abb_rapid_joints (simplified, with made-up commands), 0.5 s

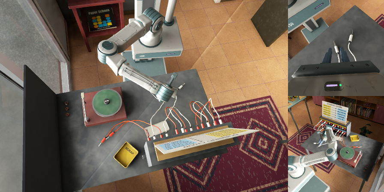R joints 52 79 90 104 -45 91 -96, 458 51 58, -48 31 -82, 53 85 1, 27. Torso joints 392. Camera 882 -194 1020, -37 9 -93, 12 99 5
MoveAbsJ [51.8,79.4,90.2,104.0,-44.9,91.2,-96.4], v10, fine, tool0;
g_MoveTo 27.4;
Set_torso [392.4];

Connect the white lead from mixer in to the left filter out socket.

MoveAbsJ [51.9,82.7,87.3,105.9,-48.9,88.2,-95.9], v100, fine, tool0;
